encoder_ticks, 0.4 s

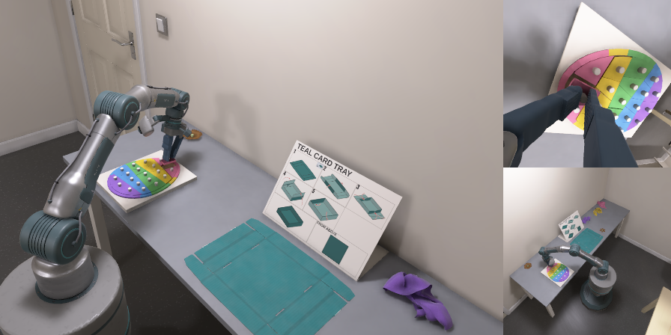R joints -2 50 64 6 82 -73, 659 51 820, -28 9 -96, -92 26 29, 11. Torso joints 21. Base. Camera -511 -773 1768, 76 29 -57, 39 -92 5
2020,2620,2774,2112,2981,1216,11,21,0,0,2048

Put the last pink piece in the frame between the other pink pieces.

2019,2620,2775,2113,2979,1217,7,21,0,0,2048
